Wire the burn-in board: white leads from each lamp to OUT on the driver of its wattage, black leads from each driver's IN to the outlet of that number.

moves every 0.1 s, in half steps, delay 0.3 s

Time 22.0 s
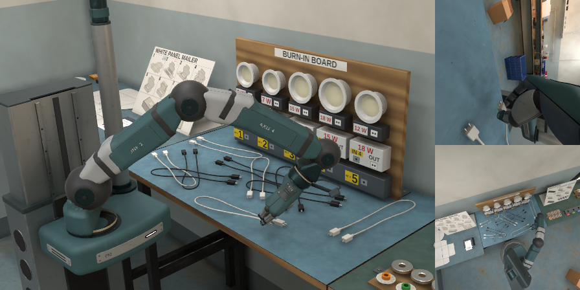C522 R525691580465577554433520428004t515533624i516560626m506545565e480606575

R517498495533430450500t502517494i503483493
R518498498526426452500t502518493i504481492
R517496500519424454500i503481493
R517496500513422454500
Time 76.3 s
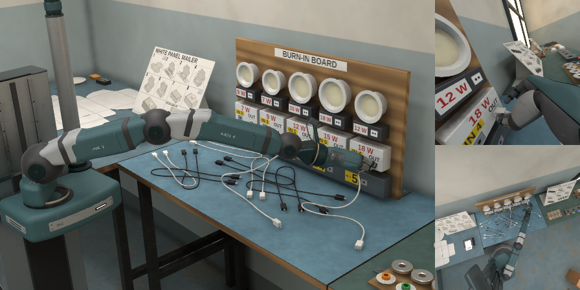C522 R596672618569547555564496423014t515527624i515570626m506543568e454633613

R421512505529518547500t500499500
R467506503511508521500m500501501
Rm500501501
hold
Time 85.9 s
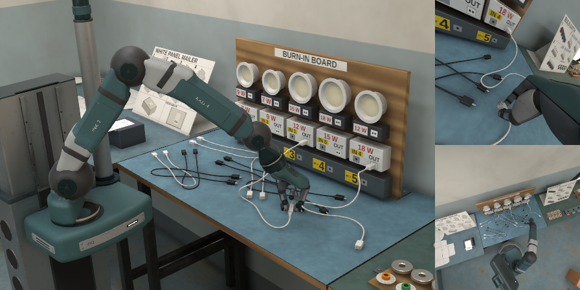C522 R542691595491599507599510492000t515537624i516558626m506545563e445587589

hold
Rt500509498i502490497
Rt500511497i501488496
Rt501514495i502487495
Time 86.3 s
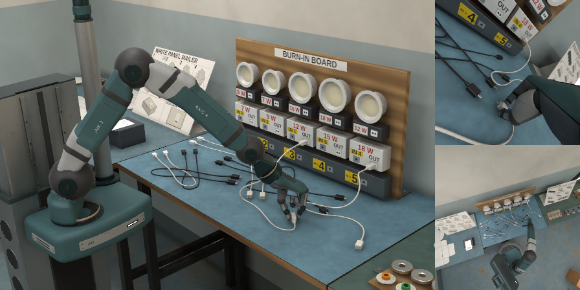C522 R543698596500600496600500509000t516537624i516558626m506545563e447589590

Rt501516494i503485494
R499502497508512501500t501514495i503486495
R500504496522530499500t501512496i502487496
R498504495531544497500t500510496i500489496
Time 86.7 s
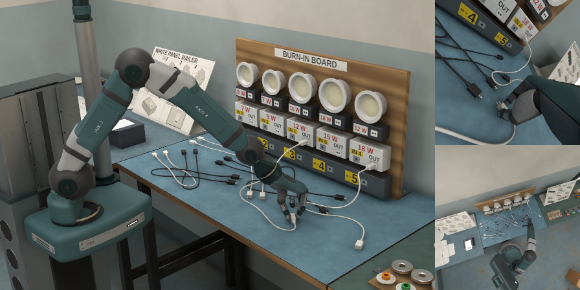C522 R543699596501600496600500509000t515536624i516558626m506545563e447589590

R498506493534548495500t500509497i500490496
R498504493534546494500t501507498i501492497
R496504492534544489500t501506498i501494498
R494504493535544487500i501493498m500500501
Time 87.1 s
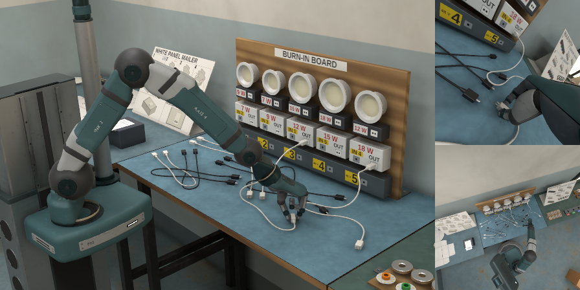C522 R543699596501600505600499495000t515537624i517558626m506545563e447589589

R494506493536542483500t502507498
R496506494537540480500i501492498
R493508495536538477500
R496510494536534473500
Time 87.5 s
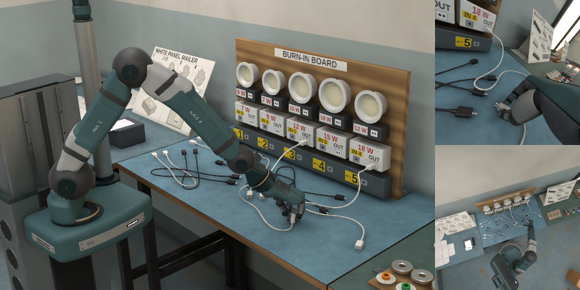C522 R543699595514594530592499460000t514537624i516559626m506545563e446588588

R494510493537532469500
R496512492537528465500
R498512493537524463500
R498512493536520460500
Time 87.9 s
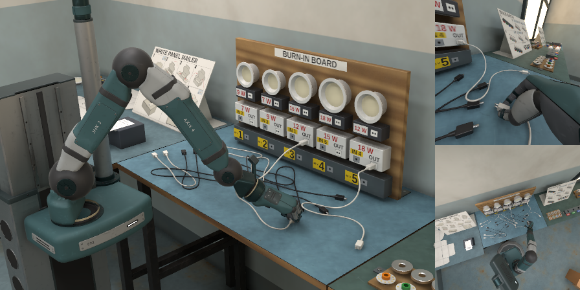C522 R543699595539580546577499437000t516536624i516559626m507545564e447588588

R501512492534518459500
R501510492527512467500
hold
hold
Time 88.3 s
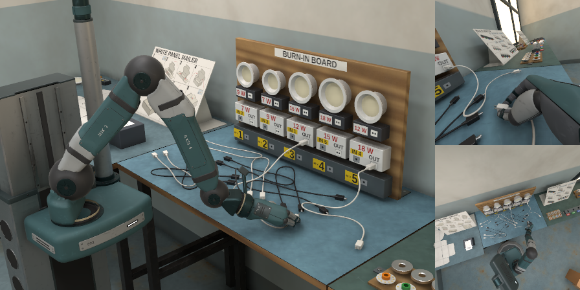C522 R543700594565553555565499424001t516536624i516558626m507545564e454594587

hold
hold
hold
Rt500512497i502488496m500500501
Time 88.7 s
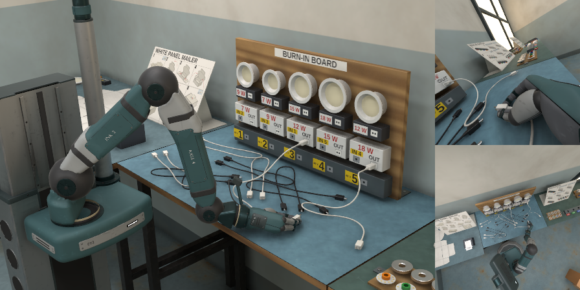C522 R543700593574537556561500420001t516536624i516558626m507545564e460600587

R500498500t501518494i503482493
R493478495t501519493i503481492m500500499
R485454488500502500500
R480438486501504498500t500513496i502486495
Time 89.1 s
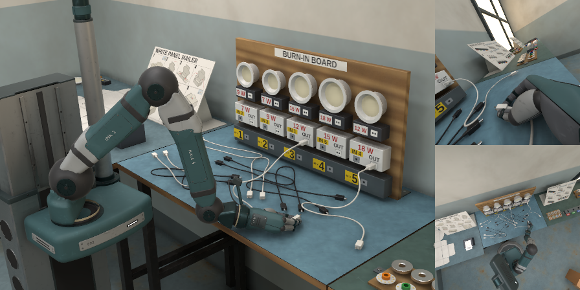C522 R543700593574537556561500420001t516536624i516558626m507545564e460600587

R481442487t500508497i502491497
R488464491500502500500
Rt500509497
Ri501491497
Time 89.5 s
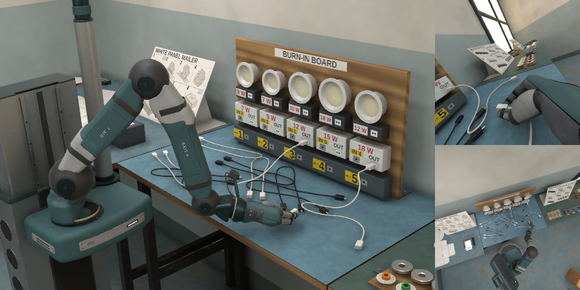C522 R541693591575536555559500420000t516536624i516558626m507545563e454594586

hold
hold
R532472516471490481500
R564444534442482461500
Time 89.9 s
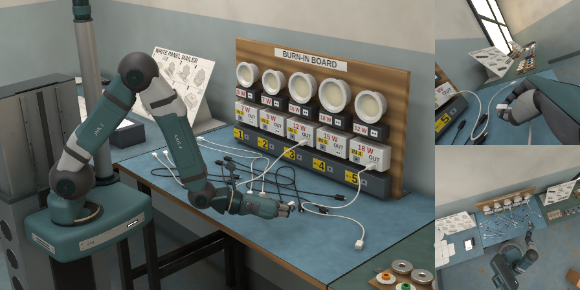C522 R539688590576536555559500419001t516536624i516558626m507545563e449590586

R579432546429482450500
R578430548428488448500t501512497i502489497
R578430548428494446500t501513496i502487496
R579432551429502444500t501515495i502485494
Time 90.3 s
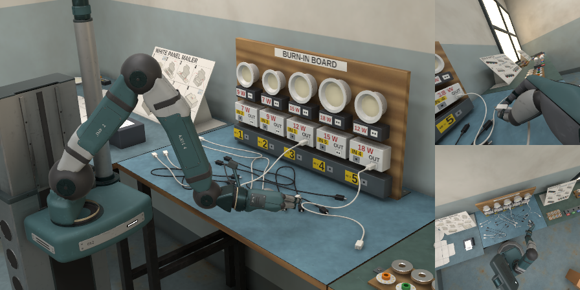C522 R546683593577537552562477425001t515536624i516558626m507545563e452592587

R579432551430508442500t502516494i503483493
R581434551434514441500t502518493i503482492
R582440550442520444500t502519493
R581448547452522452500i503482493
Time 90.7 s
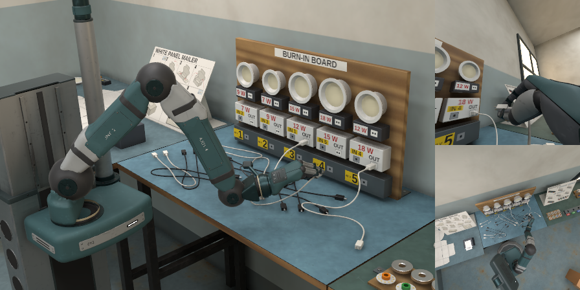C522 R562668603587529539546424454000t516536624i516558626m507545563e460600591

R574464536469516467500
R567480527484508481500
R560492518
R551498517
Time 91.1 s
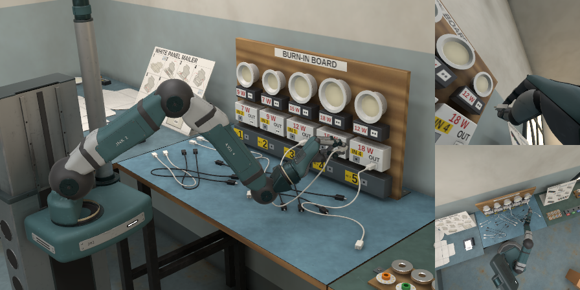C522 R579655612598506519509401488000t516536624i516557625m507545563e470612596

R539500516
R526500516500498500500
R514500509
Rt501513496i502487495
